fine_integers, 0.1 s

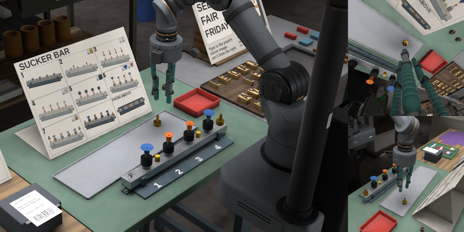R 598 -127 120, -1 0 -100, 98 -21 -1, 34. Camera -469 1064 1046, 55 -64 -53, -74 -67 5
59829,-12742,12025,-24384,-19696,182,3444

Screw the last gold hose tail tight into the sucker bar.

60965,-12115,9525,-23465,-20891,24,3443
